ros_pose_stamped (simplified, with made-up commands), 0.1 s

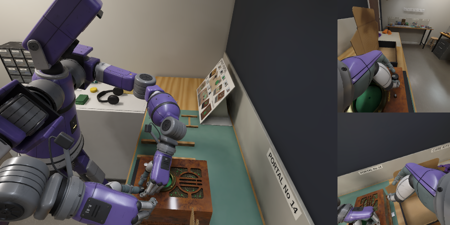R 420 -390 1254, 35 62 -71, 87 -50 -1, 17, tips 15 24 125, 15 69 126, 6 44 74, -10 40 66. L 380 -247 1060, -56 -17 -81, -28 96 0, 15, tips 15 -26 124, 15 -69 125, 6 -43 74, -10 -40 66. Base. Camera 483 -619 1641, -5 81 -58, 100 7 2
right_pose: {position: {x: 0.4201, y: -0.3899, z: 1.2537}, orientation: {x: -0.799, y: -0.463, z: -0.330, w: 0.195}}
right_gripper: {position: 0.0174}
right_thumb: {thumb_x: 0.0148, thumb_y: 0.0238, thumb_z: 0.1246}
right_index: {index_x: 0.0155, index_y: 0.0688, index_z: 0.1257}
right_middle: {middle_x: 0.0063, middle_y: 0.0436, middle_z: 0.0742}
right_ring: {ring_x: -0.0100, ring_y: 0.0404, ring_z: 0.0658}
left_pose: {position: {x: 0.3801, y: -0.2470, z: 1.0596}, orientation: {x: 0.136, y: -0.941, z: 0.044, w: 0.305}}
left_gripper: {position: 0.0149}
left_thumb: {thumb_x: 0.0153, thumb_y: -0.0260, thumb_z: 0.1239}
left_index: {index_x: 0.0155, index_y: -0.0686, index_z: 0.1254}
left_middle: {middle_x: 0.0062, middle_y: -0.0432, middle_z: 0.0737}
left_ring: {ring_x: -0.0098, ring_y: -0.0400, ring_z: 0.0658}
base: {forward: 0.0000, left: 0.0000, turn_left: 0.000}

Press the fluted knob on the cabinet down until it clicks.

right_pose: {position: {x: 0.4199, y: -0.3901, z: 1.2539}, orientation: {x: -0.799, y: -0.463, z: -0.330, w: 0.195}}
right_gripper: {position: 0.0175}
right_thumb: {thumb_x: 0.0152, thumb_y: 0.0238, thumb_z: 0.1247}
right_index: {index_x: 0.0153, index_y: 0.0690, index_z: 0.1257}
right_ring: {ring_x: -0.0100, ring_y: 0.0404, ring_z: 0.0659}
left_pose: {position: {x: 0.3802, y: -0.2448, z: 1.0703}, orientation: {x: 0.128, y: -0.946, z: 0.040, w: 0.295}}
left_gripper: {position: 0.0154}
left_thumb: {thumb_x: 0.0155, thumb_y: -0.0263, thumb_z: 0.1240}
left_index: {index_x: 0.0154, index_y: -0.0683, index_z: 0.1253}
left_middle: {middle_x: 0.0062, middle_y: -0.0434, middle_z: 0.0741}
left_ring: {ring_x: -0.0098, ring_y: -0.0401, ring_z: 0.0658}
base: {forward: 0.0000, left: 0.0001, turn_left: 0.000}
